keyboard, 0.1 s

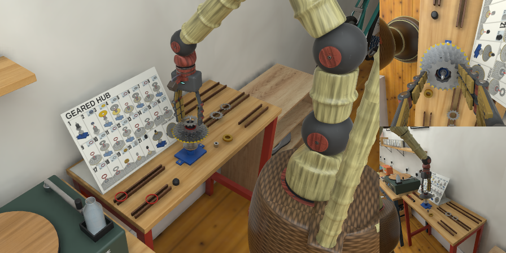R -4 743 1041, 7 100 -3, -86 7 51, 66. Base. Camera 919, 0 60 80, 100 1 0

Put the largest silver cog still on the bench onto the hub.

> x11
